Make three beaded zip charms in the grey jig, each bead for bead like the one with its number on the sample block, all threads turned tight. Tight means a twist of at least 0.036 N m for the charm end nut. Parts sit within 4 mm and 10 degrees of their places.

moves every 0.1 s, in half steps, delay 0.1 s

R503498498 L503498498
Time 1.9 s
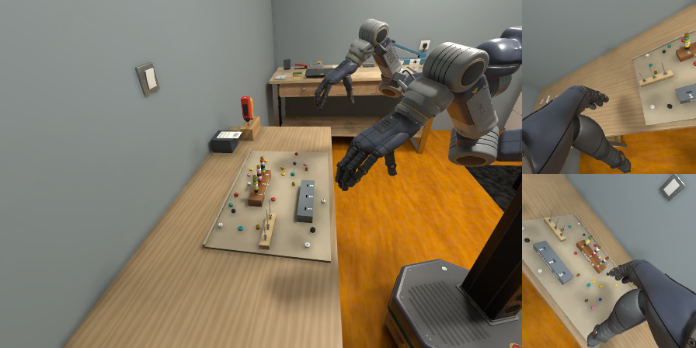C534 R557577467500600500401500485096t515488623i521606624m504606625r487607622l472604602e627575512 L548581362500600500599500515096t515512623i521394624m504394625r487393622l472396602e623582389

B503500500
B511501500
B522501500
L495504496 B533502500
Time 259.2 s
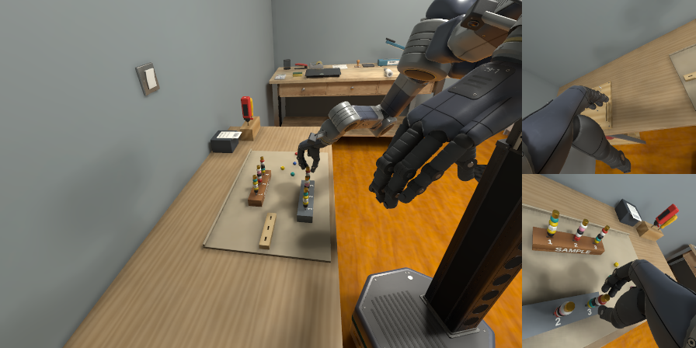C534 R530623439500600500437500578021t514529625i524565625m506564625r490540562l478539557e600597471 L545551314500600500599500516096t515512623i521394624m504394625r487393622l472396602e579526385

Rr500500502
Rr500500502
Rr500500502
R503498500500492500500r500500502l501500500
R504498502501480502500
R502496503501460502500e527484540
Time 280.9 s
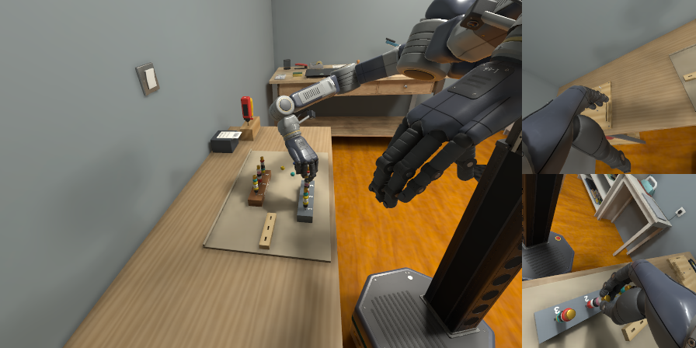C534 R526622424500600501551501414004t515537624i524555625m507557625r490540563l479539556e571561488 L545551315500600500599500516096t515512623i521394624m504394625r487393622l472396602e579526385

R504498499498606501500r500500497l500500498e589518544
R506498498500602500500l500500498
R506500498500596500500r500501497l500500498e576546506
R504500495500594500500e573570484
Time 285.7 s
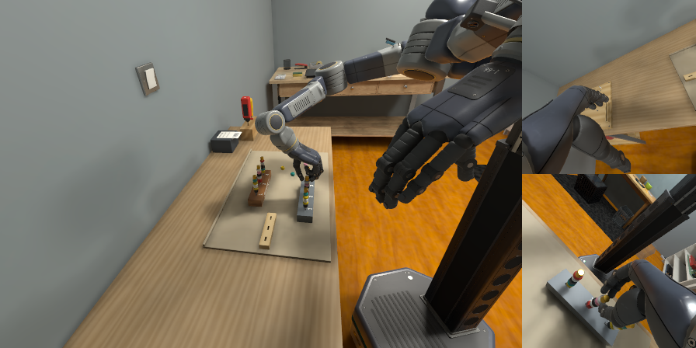C534 R526622423499600500599501513013t515533624i524560625m507561625r490540566l478539559e553555469 L545551314500600500599500516096t515512623i521394624m504394625r487393622l472396602e579526385

R502498499500504500500t500504500i500495500m500495500e496490498
R503500500500556500500t500499500i500499500m500495500e511508522
R501500504500588500500t500499500m500495500
R502500503498604501500t501504499i499498499m499499499
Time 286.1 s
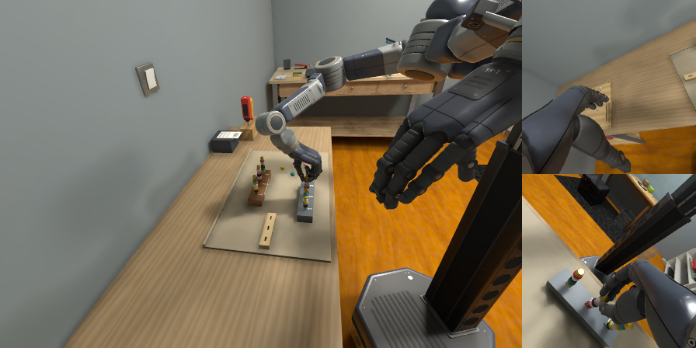C534 R526622423499600501600501499007t514534625i524557626m507556626r490540566l478539559e552552468 L545551314500600500599500516096t515512623i521394624m504394625r487393622l472396602e579526385

R503498500498608501500t501510498i499495499m499500499r500500498l501500499e559532571
R503498500498608501500t502514496i499493498m499498498r500500497l501500497
R504498499500608500500
R504498499500610500500i498492497m500495498r500500497l501500497
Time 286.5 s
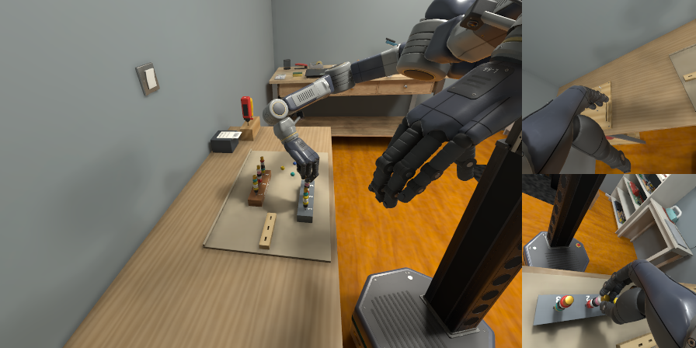C534 R526622424499600501567501426004t514537624i524557626m506556625r490540564l479539557e564559483 L545551315500600500599500516096t515512623i521394624m504394625r487393622l472396602e579526385

R504498499498610501500r500500497l501501498e597534555
R504498499498608501500l501501498
R504498499500604500500m500497499r500500497l500500498
R506498498500602500500e579528517
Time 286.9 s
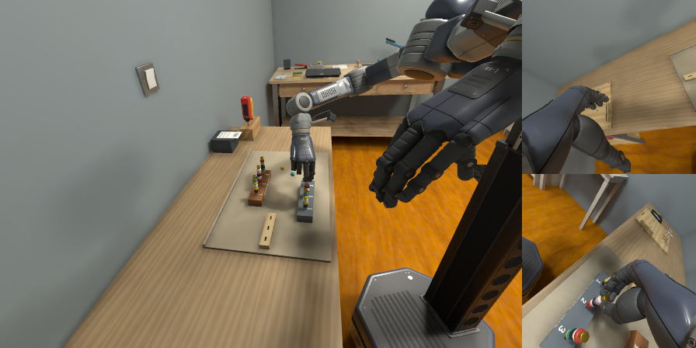C534 R527622424499600501490501401003t514537624i524556626m506554624r490540561l479540555e585567496 L545551315500600500599500516096t515512623i521394624m504394625r487393622l472396602e579526385

R505498496498596501500i499492497r500501497l500500498
R505498496498592501500
R503500498500592500500e544562468
R502500496500594500500r500501498l500501499
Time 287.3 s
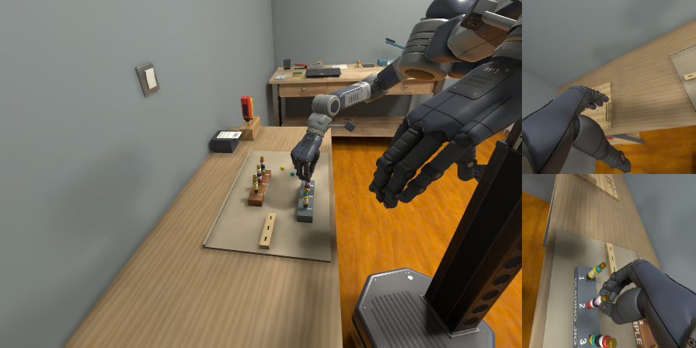C534 R527622424499600500433500426003t514537624i524556626m506555625r490541558l479540553e600574497 L545551314500600500599500516096t515512623i521394624m504394625r487393622l472396602e579526385

R502498496500600500500
R502498499500606500500
R502500499502606499500r499501499l500501499
R503502498502600499500e468552397
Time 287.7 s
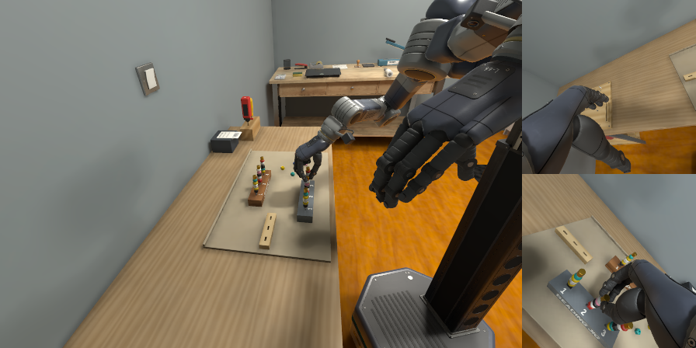C534 R527622423498600499400498502003t514537624i525556625m506554625r490542556l478541551e607592481 L545551314500600500599500516096t515512623i521394624m504394625r487393622l472396602e579526385

R504504499500596497500
R504504499500592497500e435512434
R506504498502576496500t502506498i498495498m500498499
R504502499503546498500t500501500i500499500m500499500
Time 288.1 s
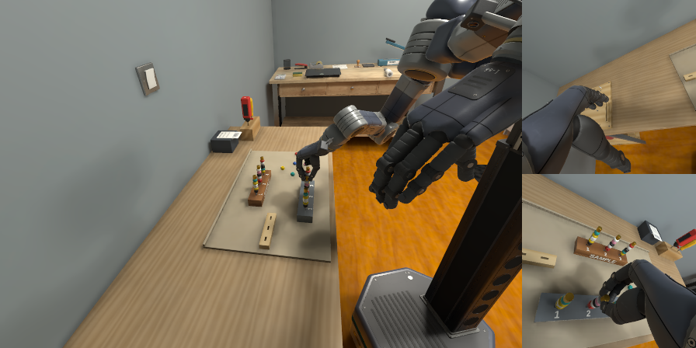C534 R527622423498600499425499567003t514537624i525556625m506554624r490542556l478542551e598600462 L545551314500600500599500516096t515512623i521394624m504394625r487393622l472396602e579526385

R504500499502522499500t500499500i500501500m500502500
Rt500498500i500503500m500503500
Rt500497500i500504500m500504500
Rt501495500i500506500m500506500r500499502l500499501
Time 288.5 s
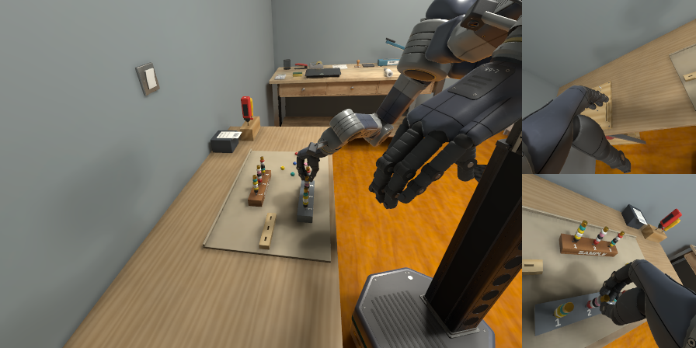C534 R527622423499600500437499578008t514535624i525558626m506556625r490542556l478542551e592600458 L545551314500600500599500516096t515512623i521394624m504394625r487393622l472396602e579526385

Rt501496500i500504500r501497503
Rt501498500i499502500r500499506l501498505
Rm500502501r500499504l501499504
R502500499500488500500r500500503l501498504
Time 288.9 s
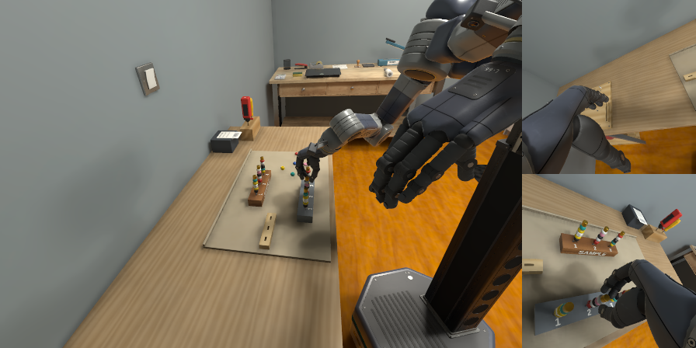C534 R527622423499600500437499577016t514531624i524563626m506562625r490540559l478540553e592600458 L545551314500600500599500516096t515512623i521394624m504394625r487393622l472396602e579526385

R502500499499472498500r500500502l501499503
R503500500500448497500r500500502
R503500500500424500500r500500502
R503498500498412501500r500500502l500500502
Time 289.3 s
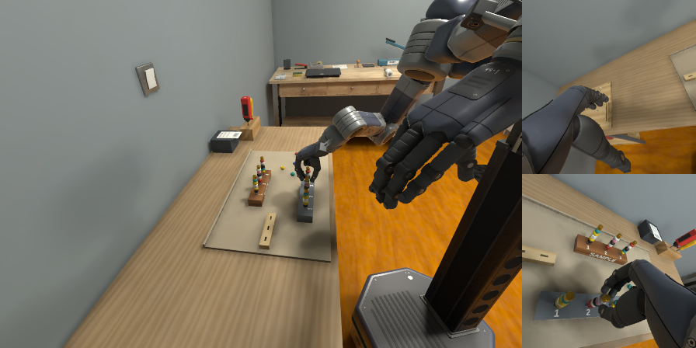C534 R527622423501600500416501555017t515531624i524563626m506563625r490540563l479539557e597601460 L545551314500600500599500516096t515512623i521394624m504394625r487393622l472396602e579526385

R503496500500408500500r500500502
R501496502501406502500r500500502
R501498502500402500500
R502500503500398500500
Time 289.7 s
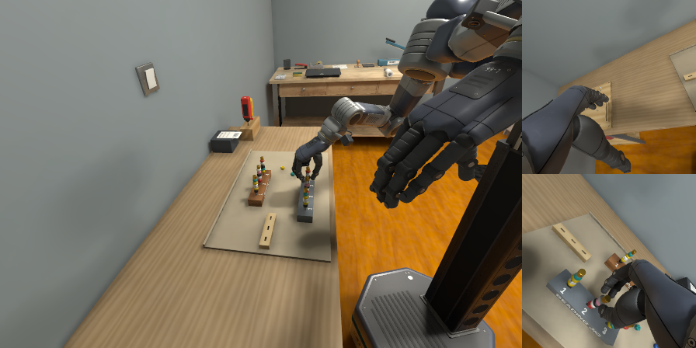C534 R527622423500600501400500497017t515531624i524563626m506563625r490540565l479539559e610599471 L545551314500600500599500516096t515512623i521394624m504394625r487393622l472396602e579526385

R502500503500396500500
R500500503499398498500
R498498501497398500500
R497494500497398500500
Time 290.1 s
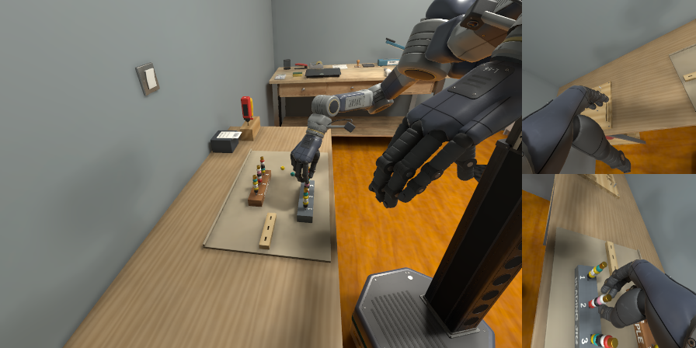C534 R527623424501600502432502427017t515531624i524563626m506563625r490540566l479539559e603583491 L545551315500600500599500516096t515512623i521394624m504394625r487393622l472396602e579526385

R496494498498396501500
R498496497498396501500
R500496497500396500500
R500496497500396500500e402458460
